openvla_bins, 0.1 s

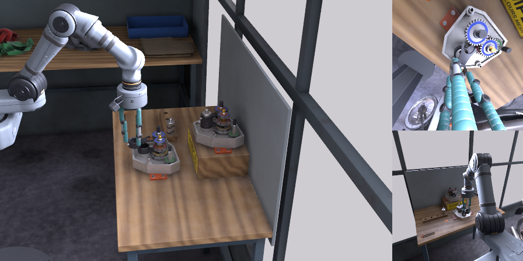R -219 26 1779, -2 87 49, 99 -4 11, 42. Base. Camera 1020, 2 -87 -49

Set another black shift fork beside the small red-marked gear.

128 129 129 128 127 128 67 128 128 128
